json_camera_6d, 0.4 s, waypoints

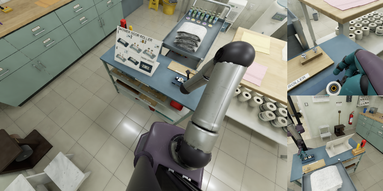R 375 -122 880, -6 -26 96, 100 -8 4, 27, tips 15 18 125, 15 76 125, 6 44 74, -10 40 66, -21 40 59. Base. Camera 1580, 0 -44 -90
{"arm": {"position": [0.375, -0.122, 0.880], "rotation": [-0.063, -0.963, -0.262, 0.996, -0.075, 0.037], "gripper": 0.027, "thumb": [0.015, 0.018, 0.125], "index": [0.015, 0.076, 0.125], "middle": [0.006, 0.044, 0.074], "ring": [-0.010, 0.040, 0.066], "little": [-0.021, 0.040, 0.059]}, "base": [0.000, 0.000, 0.000]}

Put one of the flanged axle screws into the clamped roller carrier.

{"arm": {"position": [0.389, -0.161, 0.875], "rotation": [-0.064, -0.998, -0.008, 0.997, -0.064, 0.038], "gripper": 0.028, "thumb": [0.015, 0.018, 0.125], "index": [0.015, 0.075, 0.125], "middle": [0.006, 0.044, 0.074], "ring": [-0.010, 0.040, 0.065], "little": [-0.021, 0.039, 0.060]}, "base": [0.000, 0.000, 0.000]}
